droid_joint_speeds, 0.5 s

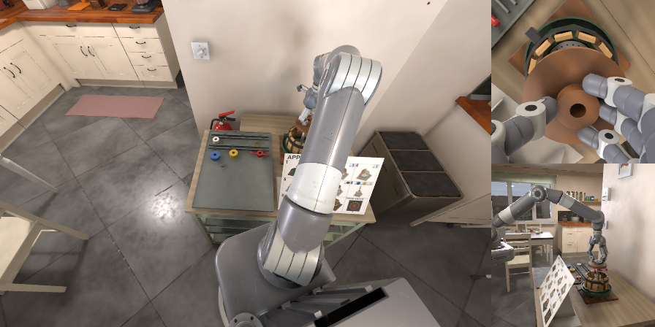R joints 43 46 8 72 -28 71 16, 594 -422 254, 2 -4 -100, 36 -93 4, 40, tips 0 -28 175, 30 18 176, 0 36 179, -30 17 176. Torso joints 828. Base. Camera 8 132 907, 55 -20 -81, -34 -94 0

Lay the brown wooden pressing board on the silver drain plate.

[0.00, 0.10, -0.01, 0.06, 0.05, -0.19, 0.08, 0.83, 0.000, 0.000, 0.000, 0.000, 0.000, 0.000, 0.000, 0.000, 0.000, 0.000, 0.000, 0.000, 0.000, 0.000, 0.000, 0.000]
